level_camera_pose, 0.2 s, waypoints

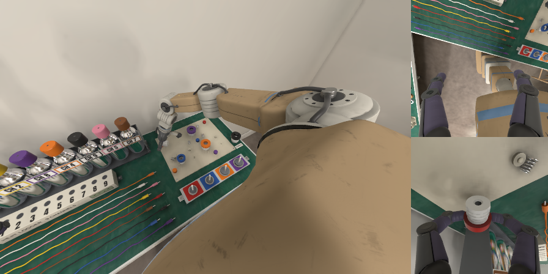R -246 625 455, -35 94 3, -9 0 -100, 39, tips 0 -31 132, 0 24 131. L -329 216 -36, 0 100 0, 65 0 76, 126, tips 0 75 146, 0 -74 147. Base. Head -49 51. Camera 664, 0 77 63, 100 0 0
R439656364465594503491500400039t500500500i500500500 L418554241500600500565500576126t500500500i500500500 B500500500 E500500

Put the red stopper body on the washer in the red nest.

R442652363465594497507499400024t500508497i500488496
